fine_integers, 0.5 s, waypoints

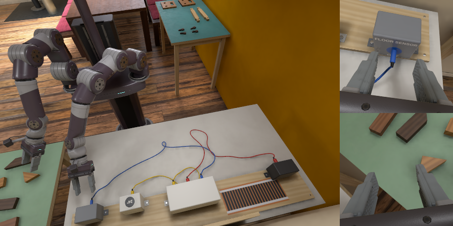R 475 -375 161, 51 -48 -71, -68 -73 1, 59. L 630 -124 115, 76 -1 -65, -1 -100 0, 55. Base. Camera 883 246 897, -60 8 -79, 19 98 -5
47467,-37549,16062,24887,-9738,10165,5859,63044,-12371,11518,28514,-114,13059,5465,0,0,0

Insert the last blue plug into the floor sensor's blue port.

47437,-37534,16093,24883,-9732,10174,5859,58577,-12342,16868,28575,-137,13009,5961,2,-3,-2
